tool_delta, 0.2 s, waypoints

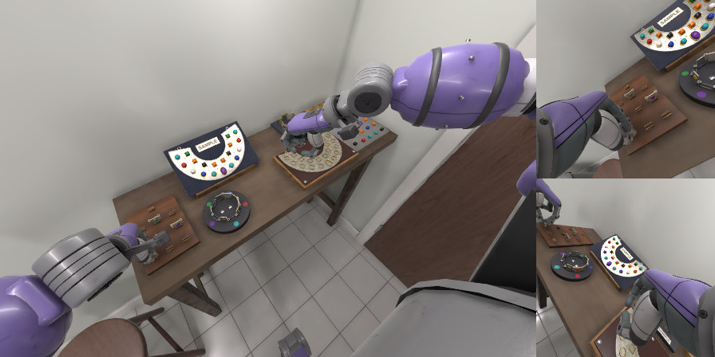R 80 381 380, 0 100 0, -86 0 50, 3, tips 18 33 106, 18 60 107, 6 44 74, -10 40 66. L -266 468 149, 5 100 -8, 62 -9 -78, 0, tips 15 -40 124, 23 -54 125, 7 -55 125, -10 -40 64. Base. Head -34 52. Camera 507, 0 79 62, 100 0 0

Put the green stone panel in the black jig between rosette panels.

R500500500500500500501t500500500i500501501m500500500r500500500 L500500500t502487495i499507498m499506497r500500497
